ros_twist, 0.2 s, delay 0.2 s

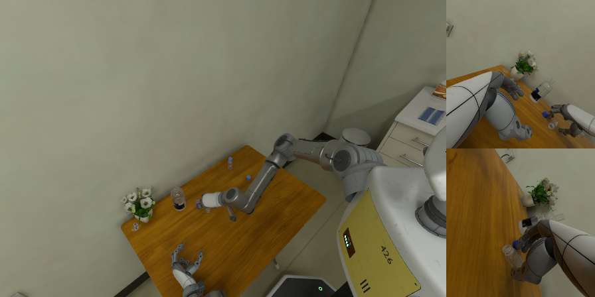R 565 -404 32, 14 -49 -86, 99 9 10, 41, tips 14 22 134, 26 79 135, 7 79 135, -11 44 72. L 611 -151 74, -22 -95 -24, -98 22 0, 66, tips 12 -10 134, 26 -91 135, 7 -92 135, -11 -43 71. Camera 456 247 1017, 4 -74 -67, -100 -5 0

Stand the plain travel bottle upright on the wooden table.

right_twist: {linear: {x: 0.001, y: 0.000, z: -0.021}, angular: {x: 0.00, y: 0.00, z: 0.00}}
right_gripper: {position: 0.040}
right_thumb: {thumb_x: 0.000, thumb_y: 0.000, thumb_z: 0.000}
right_index: {index_x: 0.000, index_y: 0.000, index_z: 0.000}
right_middle: {middle_x: 0.000, middle_y: 0.000, middle_z: 0.000}
right_ring: {ring_x: 0.000, ring_y: 0.000, ring_z: 0.000}
left_twist: {linear: {x: 0.000, y: 0.000, z: 0.000}, angular: {x: 0.00, y: 0.00, z: 0.00}}
left_gripper: {position: 0.065}
left_thumb: {thumb_x: 0.000, thumb_y: 0.000, thumb_z: 0.000}
left_index: {index_x: 0.000, index_y: 0.000, index_z: 0.000}
left_middle: {middle_x: 0.000, middle_y: 0.000, middle_z: 0.000}
left_ring: {ring_x: 0.000, ring_y: 0.000, ring_z: 0.000}
